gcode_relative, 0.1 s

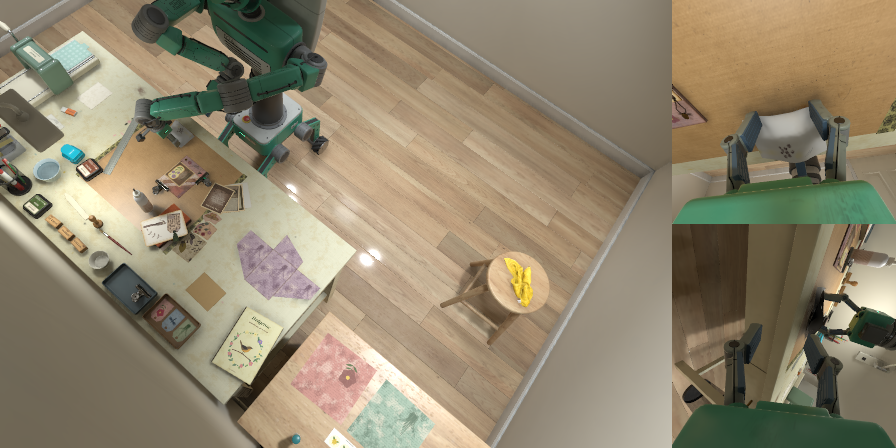R 360 0 762, 87 -1 -50, 50 0 87, 54. L 537 0 761, -19 0 -98, 0 -100 0, 63. Base. Camera 956 1031 2294, -35 -18 -92, -63 77 9

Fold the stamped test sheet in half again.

T1 G91 G1 X0.5 Y0.1 Z-0.2
T2 G91 G1 X0.8 Y-0.1 Z9.4 A-0.1 B-0.7 C0.0 S59.3
M100 (base) -0.3 -0.1 0.0
